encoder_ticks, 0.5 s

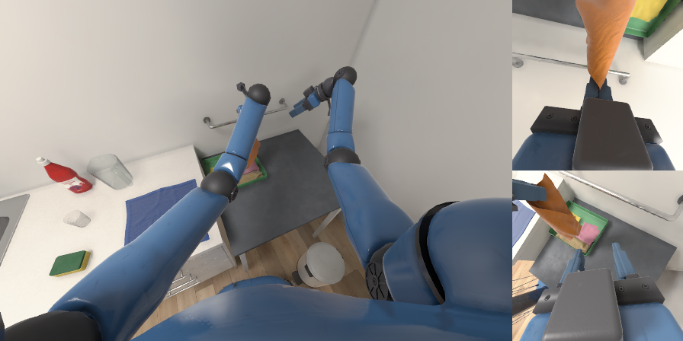R joints 20 60 59 43 -103 -57, 752 -307 1189, 37 57 -73, 81 -58 -4, 54. L joints -31 61 56 -26 -89 -141, 755 -82 1166, 59 14 -79, -24 97 0, 6. Torso joints 712. Base. Head -10 52. Camera 104 -14 1631, 60 -11 -79, -17 -98 0
2279,2736,2719,2535,872,1396,54,1692,2741,2686,1757,1041,445,6,712,0,0,2048,1933,2641

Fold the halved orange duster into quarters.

2336,2593,2826,2738,897,1353,49,1667,2791,2670,1745,1000,450,5,712,0,0,2048,1933,2641
